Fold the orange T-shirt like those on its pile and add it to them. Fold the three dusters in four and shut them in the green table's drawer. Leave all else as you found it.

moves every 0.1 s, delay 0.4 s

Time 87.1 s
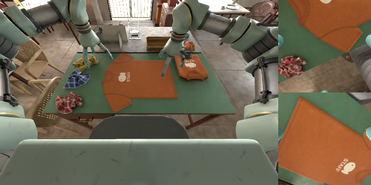C558 R543593355500600500400500495141t500421648i568539648m432539648e601542317 L439590366500600500600500505141t500579647i568461648m432461648e396535310 E500558

R512528506501483500500t500495497i508504496m492504496 L495529501501483500500t500505497i508495496m492495496
R512528506501483500500t500501499i501501498m499501498 L495529501501483500500t500499499
R512528505501483500500t500506501i494497501m506497501 L496528501500483500500t500495500i496502500m504502500
R513527505500483500500t500519501i477487501m523487501 L496528501500483500500t500482501i479512501m521512501
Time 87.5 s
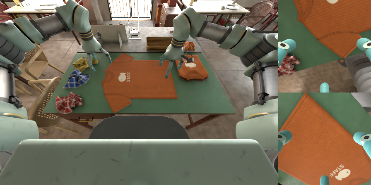C558 R546601358500600499403500478116t500431649i556532650m444532650e603546316 L438599367500600500597500522116t500569649i556468650m444468650e395540311 E500558

R513527506500483500500t500505499i497498499m503498499 L496528501500482500500t500494500i497502500m503502500
R512528506500483500500i501500498m499500498 L496529501500483500500t500499499i500500499m500500499
R512528506500482500500t500495498i506503498m494503498 L495529501500483500500t500504499i504498498m496498498
R512528505500482500500t500500499 L495529501500483500500
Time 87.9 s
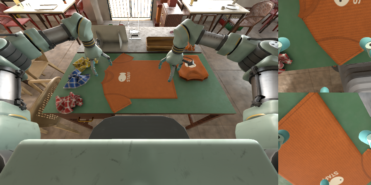C558 R550611360500600500409500459120t500431648i558534648m442534648e605550315 L436609368500600500591500541121t500569647i559466647m441466647e394547311 E500558

R512527506501483500500t500505500i497498500m503498500 L495529501501483500500t500496500i497502500m503502500
R512527506501483500500t500510501i490495501m510495501 L495529501501483500500t500492500i493504500m507504500
R512528506501483500500t500516501i481489500m519489500 L495528501501483500500t500483500i481511500m519511500
R513527506500483500500t500503500i497499500m503499500 L495528501500482500500t500497500i497502500m503502500
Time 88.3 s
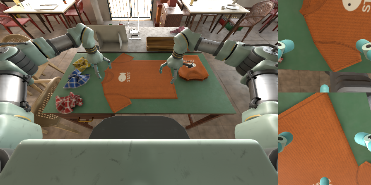C558 R554621362500600499419500442110t500435646i554531647m446531647e606554315 L434619369500600499582500558110t500564647i554469647m446469647e394553310 E500558

R512528505500483500500i501500500m499500500 L496528501500483500500t500501500i499500500m501500500
R512527506500483500500t500496500i505503500m495503500 L496529501500483500500t500504500
R512528506500483500500t500501500i500500499m500500499 L495529501500483500500t500499500i499500500m501500500
R512527506501483500500t500505500 L495529501500483500500t500496500
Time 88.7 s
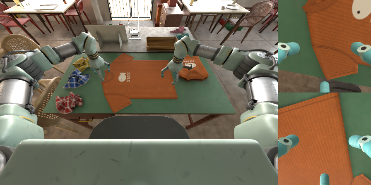C558 R559631365500600500433500426081t500449647i541524647m459524647e606559314 L433630370500600500567500574082t500551647i541476647m459476647e395561310 E500558

R512527505501483500500i496498500m504498500 L495528501500483500500t500495500i496503500m504503500
R512528505500483500500t500505500 L495528501500483501500t500496500
R512527506500482500500t500505500i495497500m505497500 L495528500501483501500t500496500i496503500m504503500
R512528506500482500500t500505500 L495529501501482500500t500495500i497502500m503502500
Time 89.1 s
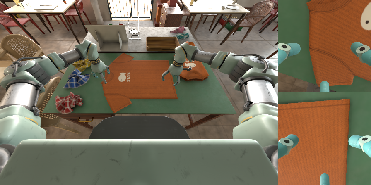C558 R562639367500600499447500415089t500445647i545526647m455526647e606563314 L431638370500600500553500585090t500555647i545474647m455474647e396566310 E500558

R513527506501483500500t500505500i496497500m504497500 L495529501501482500500i496502500m504502500
R512528505501483500500t500505500i496498500m504498500 L495529501500483500500t500495500i496502500m504502500
R512527506501483500500t500505500i496498500m504498500 L496528501500483500500t500495500i495503500m505502500
R512527506500483500500t500505500i496498500m504498500 L496528501500483500500t500495500m504502500
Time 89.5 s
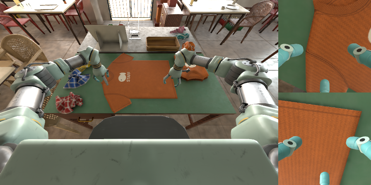C558 R566649369500600499464499407079t500451647i541524647m459524647e604567314 L430648371500600500536500593080t500550647i541477647m459477647e398572309 E500558

R512526506500483500500t500506499i492495499m508495499 L495528500500483500500t500495500i496502500m504503500
R510523504500486500500t500517496i479488494m521488494 L496524500500486500500t500496499i496502499m504503499
R508518503501489500500t500505499i494497499m506497499 L497519500501489500500t500487497i483510495m516510495
R505510501501493500500t500498501i504502501m496502501 L498510499501493500500t500495499i494504499m506503499
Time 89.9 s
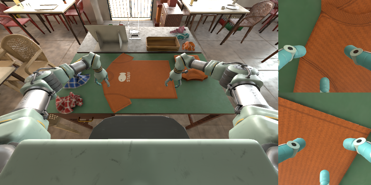C558 R570658372500600500483500401068t500457647i536521647m464521647e602572314 L428658372500600500517500599069t500544647i536479647m464479647e401578309 E500558

Lt500501501i502499501m498498501
R501500499 Li508495502
hold
L500499499t500501500
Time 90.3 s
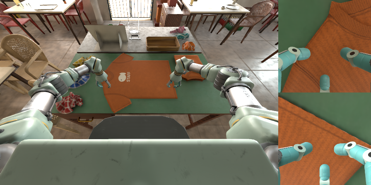C558 R573666374500600500499500400042t500468645i524514644m476514644e598576314 L427666372500600500501500600048t500534645i527485645m473485645e404584309 E500558

hold
Lm499500500
hold
hold
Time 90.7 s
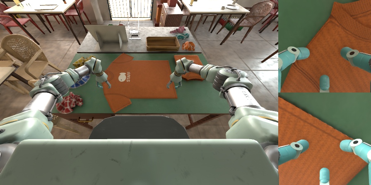C558 R574667374500600500501500400059t500462647i532518646m468519646e598577314 L426667373500600500499500600058t500538647i532481646m468481647e405585309 E500558

hold
R500496497 L500496498
L500496497
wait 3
R499506497 L503505498
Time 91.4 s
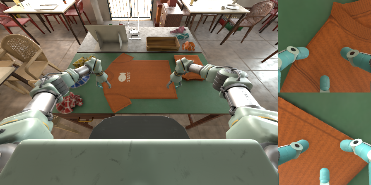C558 R574667374500600500501500400059t500462647i532519646m468519646e598577314 L427667373500600500499500600059t500538647i533481646m467481647e405585309 E500558

R499512497 L505512497
R499516496 L506516497
R500514498 L504514497
R500510498 L502510498
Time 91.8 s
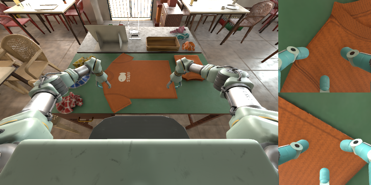C558 R574666374500600500501500400059t500462647i532519646m468519646e598577314 L426666372500600500499500600059t500538647i533481646m467481647e404584308 E500558

R500507498 L501507498
hold
hold
hold
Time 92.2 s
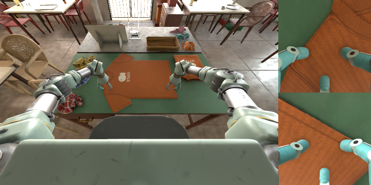C558 R573671373500600500501500400059t500462647i532519646m468519646e596580314 L428671372500600500499500600059t500538647i533481646m467481647e407587308 E500558

hold
R500500498 L500500498
R500502498 L500502498
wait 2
Ri501501501
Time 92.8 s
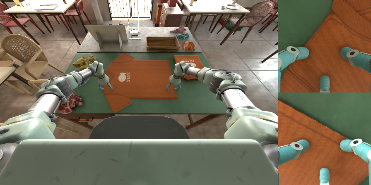C558 R573673373500600500501500400059t500462647i532518646m468519646e595581314 L428673372500600500499500600059t500538647i533481646m467481647e408588308 E500558

hold
Rm499501501
hold
Rt500504499i495498499m505498499 Lt500496499i495503499m505503499
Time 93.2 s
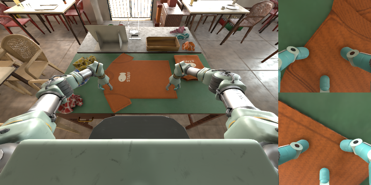C558 R573673374500600500501500400059t500462647i532518646m467518646e595582314 L428673372501600500499500600059t500538647i533481646m467481647e408588309 E500558

R498501498t500513496i485491495m515491495 L501500499t500487496i484509495m516509495
R497501498t500523492i472484488m527484488 L502500499t500477492i472516488m528516488
R497500499t500530487i465480479m535480479 L503500498t500470487i465520479m536521479
R497498499t500523490i473485484m527485484 L503499498t500476490i474515484m527515484
R497497498t500510498i489494497m511494497 L504498498t500515507i519489510m481489510e508504502
R497497498t500501502i492499500m508499500 L503498498t500521511i522485513m478483513e508504502
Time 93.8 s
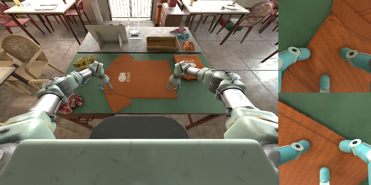C558 R573674374500600500501500400050t500466646i528516645m471516645e595582314 L428674372501600500499500600050t500534646i528484645m471484646e408589309 E500558

R497498498t500493505i502505504m498505504 L503498498t500522509i525484512m475481512e508504502
R497499498t500486507i511510507m489510507 L503498498t500506503i508495504m492494504
R497499499t500484507i515511507m485511507 Lt500532502i487507495m513507495
R497499499t500479507i505504504m495504504 L503502498t500517501i470517484m530518484
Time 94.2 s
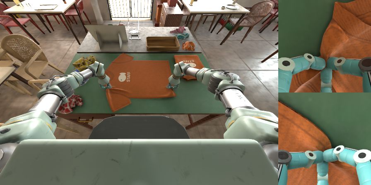C558 R572674373500600500501500400000t500491637i508501636m492501636e594582314 L429674372500600500499500600004t500513639i509496637m492498637e409589308 E500558

Rt500465505i485492493m515492493 Lt500487492i451528469m549528469
R498500499t500485502i467482479m533481479 L502502499t500466486i455526470m545526470
R498501498t500513492i456475474m544475474 L503501498t500469487i464518477m535517477
Rt500529487i461480474m539479474 Lt500509504i505486507m494486508
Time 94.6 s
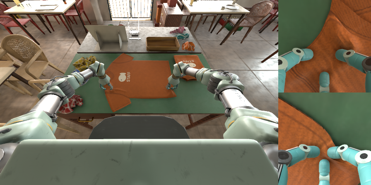C558 R571674373500600500501500400021t500480644i515508644m484509644e594582314 L430673372500600500499500600042t500532648i524486647m477486647e409590309 E500558

Ri460486472m540485472 L502498499t500504505i495490500m504490501
R499499498t500511495i461491470m539490470 L501498498t500497502i488495494m512495495
Rt500506498i469495478m531494478 Lt500492499i489501495m511501495
Rt500499501i474496483m527495482 Li489503494m511502494
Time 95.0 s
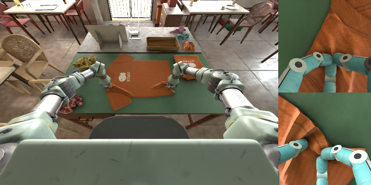C558 R571674374500600501501501400019t500464647i507495641m493496641e594582315 L431674372500600500499500600012t500520640i505509642m496510642e410590309 E500558

Rt500501502i480500488m520499487 Lt500496499i486504493m514503493
R499500498t500504503i496509497m504507496 L501499499t500499500i489502495m511501495
Rt500495504i508519502m492517501 Lt500499500
Rt500502503 Lt500494498i482505490m518505490
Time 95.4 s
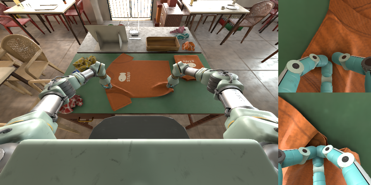C558 R570674373500600500501500400013t500479641i504489644m496490645e594582314 L431674372500600500499500600005t500520644i506501644m495502645e410590309 E500558

R499499498t500501502i499507502m502506501 L501499498t500495498i482505490
Rt500505499i486495495m515494495 Li483505491m517504491
Rt500514492i472486482m528485482 Lt500500501i486502493m514502493
Rt500521487i467483472m532482472 Lt500502501i489501495m511500495
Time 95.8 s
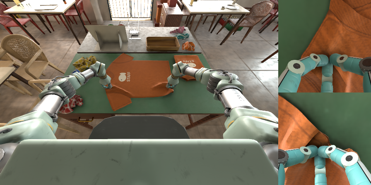C558 R570674374500600500501500400008t500479644i506495644m493497645e593582315 L431674372500600500499500600004t500518643i506502645m495503645e410590309 E500558

Rt500513493i473490481m526488480 Lt500503502i491499497m509499497
Ri473491481m527490480 Lt500498499i485503493m515502493
Rt500512494i471490478m529489478 Lt500492497i479507487m521506487
Rt500517490i466487469m534486469 L501500499t500483491i469512475m531511475
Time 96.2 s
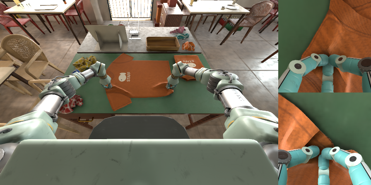C558 R570674373500600500501500400001t500484644i505498645m495499645e593582315 L432674372500600500499500600003t500516643i506503645m495504645e410590309 E500558

Rt500519488i464486466m536485466 Lt500478487i463515465m537515465
Rt500519488 Lt500479487i462515464m538514464
Ri463486466 Lm538515464
hold
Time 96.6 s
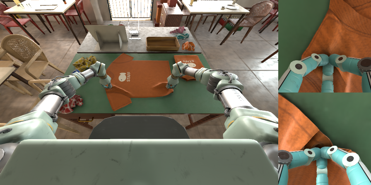C558 R570674373500600500501500400001t500487642i505496645m496497645e593582315 L432674372500600500499500600002t500514643i505504646m495505646e410590309 E500558

hold
Lm538515463
Rm536485465
R499499499 L500499498
R499495499 L500495498
R499489499 L500490498
R500481499 L500482499
R501474498t500519488i463486465 L500474499
R501470498t500494505i496505502m503504502 L500470498
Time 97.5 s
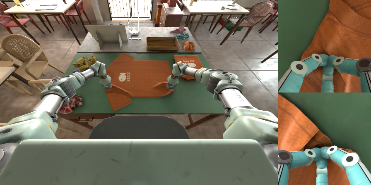C558 R570674373500600500501500400001t500487642i505495645m496497645e593582315 L432674372500600500499500600000t500512642i505504646m495504646e410590309 E500558

R500469498t500495505i495505502m504503502 L500469498t500506505i495497501m505496501
R500469498t500497504 L501469498t500505505
R499470498t500502501 L500470499t500503504i498495500m502494500
R500474499t500505500 L500474499t500498501
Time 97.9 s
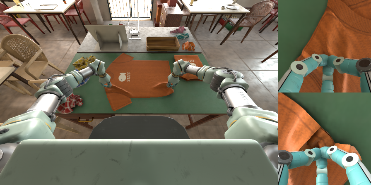C558 R570668373500600500501500400001t500487642i505495645m496497645e596579314 L432669372500600500499500600000t500512642i505503646m495504646e408588308 E500558

R500482499t500505500i497502497m503501497 L500482499t500495500
Rt500505500 Lt500494500i497500498
Rt500505500 Lt500495500
Rt500505500 L500498498t500495500
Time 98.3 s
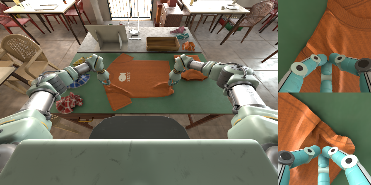C558 R570659373500600500501500400003t500484647i506500649m494501650e600573315 L432659372500600500499500600003t500517647i506499649m494500649e403582309 E500558

Rt500505500i497500499 Lt500494500
R500498498t500505499i496499498m505497498 Lt500494500
Rt500504498i492496496m508495496 Lt500495498i492504496m508503496
Rt500504498 Li493504496m507504496
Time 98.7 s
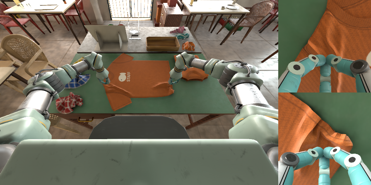C558 R570656373500600500501500400000t500490647i507502648m494503648e601571315 L432656372500600500499500600000t500511647i506497648m494498648e402580309 E500558

Li494504497m506504497
Rt500504498i493496496m506496496 Lt500496497i493505496m507504496
hold
L499498499
R501499500500498500500i494497496m506496496 L498498499500501500500t500495498
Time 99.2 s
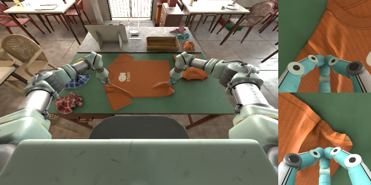C558 R570656373500600500501500400000t500492647i506503648m494504648e601570315 L432656372500600500499500600000t500508647i506496648m494497648e402580309 E500558

R502499501500497500500t500503498i495497496m505497496 L496498500t500496498i495503496m505503496
R503499503500495500500t500502499i497499498m503498498 L495499500500502501500t500497499i497502498m503501498
R504499503500495499500t500494500i506504499m494503499 L494499501500503501500t500505500i506497499m494496499
R505499504500494499500t500495500i505503499 L493500501500503501500t500504499i505498499m495497499
R505499503500494499500t500493499i508504499m492504499 L493499501500503500500t500507499i507496499m493496499
R504499503500494499500t500497500i504503500m495502500 L494500501500503500500t500504500i504498500m496498500
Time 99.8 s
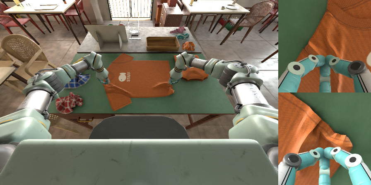C558 R570656374500600500503500400000t500492647i506503647m494504648e601571315 L431656372500600500500500600000t500508647i506497648m494497648e402580309 E500558

R504500503500494499500t500493500i507504500m493504500 L494500501500503501500t500507500i507496500m493496500
R504500503500494499500t500497500i503502500m498502500 L494500500500503501500t500503500i502498500m498498500
R504501503500494500500t500493500i506504500m495504500 L494500500500503501500t500506500i506496500m495496500
R504501503500494500500t500498500i501501500m499501500 L494501500500503501500t500502500i501499500m499499500
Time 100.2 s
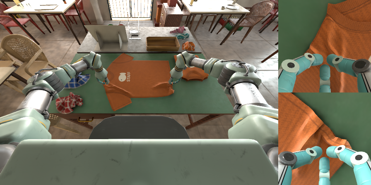C558 R572656375501600500510500400012t500486646i512506646m488507646e600570315 L429656373500600500503500600011t500514646i512494646m488494646e402580309 E500558

R503502502500494500500t500493500i506504500m494503500 L494501500500503501500t500506500i506496500m494497500
R503502502500493499500t500498500i502501500m498501500 L495502500500503500500t500502500i502499500m498499500
R503502501500493499500t500493500i506504500m493504500 L495502500500503500500t500506500i506496500m494496500
R503502502500494499500t500498500i502501500m498501500 L496502500500503500500t500502500i502499500m498499500
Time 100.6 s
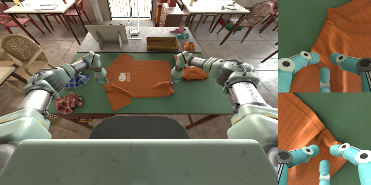C558 R573657377501600500516499401024t500480647i517510646m483510646e598571316 L427657373499600500507501600022t500520646i516491646m484490646e402579309 E500558

R503502501500494499500t500494500i506504500m494504500 L496502500500503501500t500507500i506497500m494496500
R503503501500494499500t500498500i502501500m498501500 L496503500500503501500t500502500i502499500m498499500
R503503501500494499500t500493500i506504500m494504500 L496503500500503501500t500506500i506497500m494497500
R502503501500494500500t500498500i501501500m498501500 L496504500500503501500t500501500i501499500m499499500
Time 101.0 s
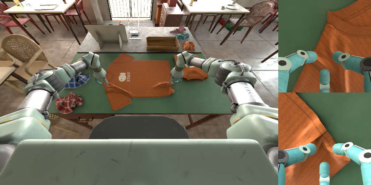C558 R574658378502600500524499403034t500474647i522512646m478512646e597571317 L425658374498600499510501599032t500524646i521488646m479488646e402580309 E500558

R502504501500494500500t500493500i506504500m494504500 L497504499500503501500t500506500i506496500m494497500
R502504500500494500500t500499500i502501500m498501500 L497504499500503501500t500502500i501499500m499499500
R502504500500494499500t500493500i507504500m493504500 L498504499500504500500t500507500i506496500m494496500
R502504500500494499500t500499500i502501500m499501500 L498504499499503500500t500502500i501499500m498499500
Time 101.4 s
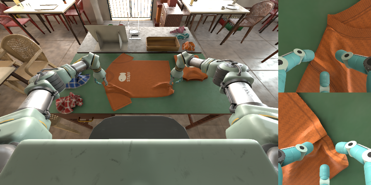C558 R575659379503600500530499405045t500469647i526515646m474515647e595572317 L424659374497600499514501599042t500529646i525486646m475486646e403580310 E500558

R501505500500493499500t500493500i506503500m494504500 L498505499499503500500t500507500i507496500m493496500
R501505500500494499500t500499500i501500500m499500500 L499505499500503501500t500501500i501500500m499499500
R500506499501494499500t500493500i506504500m493503500 L499506499500503501500t500507500i507497500m494497500
R501506499501494499500t500498500i501501500m499500500 L499506499500503501500t500501500i501500500m499500500
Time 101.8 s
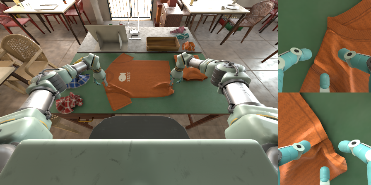C558 R576661380503600499537498407055t500464647i531518646m469518647e594573318 L423661375497600499517501598052t500535646i529483647m471483647e404581310 E500558

R501506498500494499500t500492500i507504500m493504500 L499506499500503501500t500507500i507496500m493497500
R501506499500494500500t500499500i501501500m499501500 L499506498500503501500t500501500i501499500m499499500
R500508498500494500500t500495500i506503500m494504500 L499508498500503501500t500505500i505497500m495497500
R500511498t500497500 L500511498
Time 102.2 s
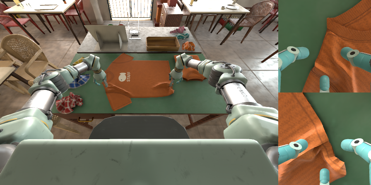C558 R576663380504600500543498410065t500459647i535520646m465520647e592574318 L422663375496600499521502598062t500540647i534481647m467481647e406581310 E500558

R499514498500497500500 L500514498
R499517498 L500517498500501500500
R500517498t500499500 L500517498t500501500
R500514498 L501515498
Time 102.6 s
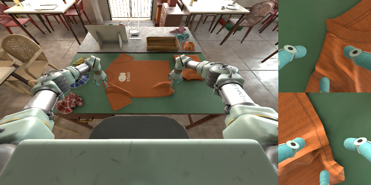C558 R576666380505600500549498413074t500455647i539523647m461523647e591576318 L422666375495600498524503597070t500544647i537479647m463479647e407583311 E500558

R500509498 L501509498
R500505497 L500505498
R500503497 Lm499500500
hold
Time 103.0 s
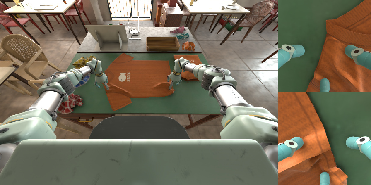C558 R576672380505600500551498414080t500452647i541524646m458524647e587580318 L422672375495600498525503597075t500546646i539477647m461477647e411586311 E500558

hold
Rm500500501
hold
hold
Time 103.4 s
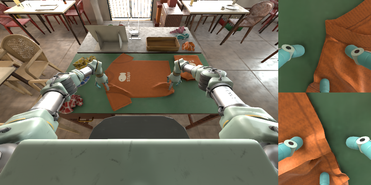C558 R576674381504600500551498414080t500452647i541524646m458524646e584582319 L422674376495600498525503597075t500546646i539477647m461477646e413587312 E500558

Rt500501500i499500500m501499501 L501502498t500499501i499501500m500501501
R499502498t500509499i489493499m511493499 Lt500492499i490506498m510506499
Rt500521495i474485493m526485493 Lt500481496i476514493m523514494
R499502498t500533490i462478484m539477484 L501502498t500470490i464520484m536521485
R499502498t500531489i466481483m535479483 L501501498t500472490i469518485m532519485
R499499497t500519494i481489490m520488490 Lt500484495i483510492m518510492
R499497496t500501501i499500501m501499501 L502497498t500500502i501499503m500500502
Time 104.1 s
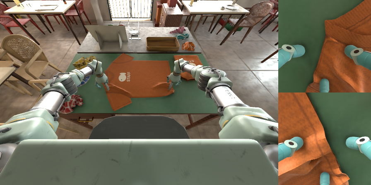C558 R576674381504600500551498414076t500454646i539523646m460524646e584582319 L422674376496600499525502597072t500544647i537479646m462477646e413587312 E500558

R499497496t500490506i511508508m489507508 Lt500512507i514491510m487491509
Rt500479507i523515511m477514511 L502498498t500522508i525484511m476485511
R498499498t500490505i517510509m483510509 Lt500512506i516490509m482490510
R497499498t500464505i495497500m505498500 L502499499t500536505i494503500m504502501
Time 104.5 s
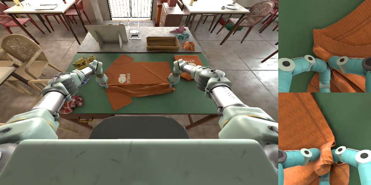C558 R575675380505600500551498414006t500484638i508503635m492504635e583583318 L422675375495600498525503597001t500514637i505498633m494498634e413587311 E500558

Rt500483503i472484486m525486488 Lt500517503i472516486m523514489
Rt500499500i462478473m536479475 L503502499t500500499i462522473m534520476
R497503498t500513497i471484478m528483479 L502504499t500486496i471516478
Rt500517495i476489484m524490484 Lt500482494i479510486m522510485
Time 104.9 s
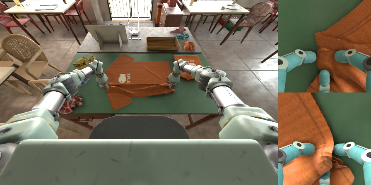C558 R575674381505600501551498414039t500471645i525514646m478513644e584582319 L422674376495600499525503597038t500529645i524486645m480488644e413587312 E500558

R498502496t500519492i469490485m530491485 L501502497t500493501i523483512m479481511
Rt500508497i473494491m526494491 L502500496t500498503
R498499495t500500501i476496492m524496492 Lt500500504i520484509m482482508
Rt500498502i486502495m515502495 L502501495i508491503m491492503
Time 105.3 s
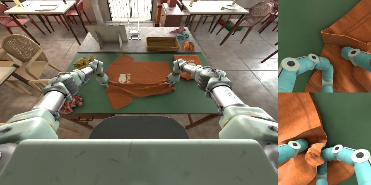C558 R575674382504600501551499414019t500464646i508496636m492496636e584582319 L423674377495600499525502597016t500535646i505504635m495504636e414587313 E500558

Rt500499503i503512501m497512501 L502502497t500530503i485505495m512506496
R498501497i515520503m485519503 Lt500515501i468516484m530517485
Rt500500503i517521503m483521503 Lt500492493i452527474m547527475
Rt500498502i516516502m481519503 Lt500488494i470517488m530517488
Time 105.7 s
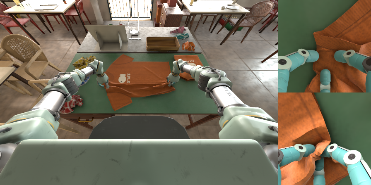C558 R574674381505600501551498414016t500474643i508492643m492492643e584582319 L423674376495600499525502597034t500527646i523490646m479489645e414587312 E500558

Ri507506500m484515502 Lt500490500i518486507m482486507
Rt500496502i502501500m486512502 Li520479504m480479504
Rt500496502m488509503 Lt500501505i522477503m477476503
Rt500498501m490505502 Li515487501m480483501
